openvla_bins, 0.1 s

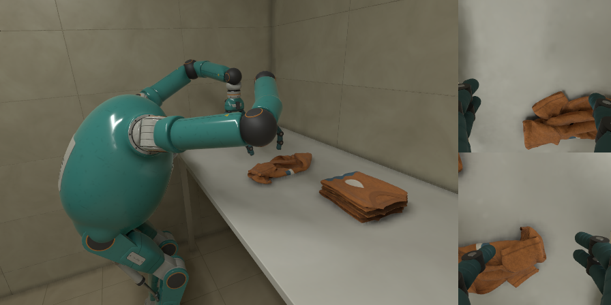R 130 -16 975, 4 94 34, -95 15 -29, 95, tips 0 -57 146, 12 56 147, -12 55 147. L 29 -102 1215, 5 94 34, 92 -18 36, 126, tips 0 75 145, 12 -74 147, -12 -74 147. Base. Camera 490, -5 -94 -34

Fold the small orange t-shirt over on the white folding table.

126 130 133 128 127 128 164 128 128 128 128 125 128 128 126 128 128 128 128 128 128 128 255 128 128 128 128 128 128 128 128 128 128 128 128
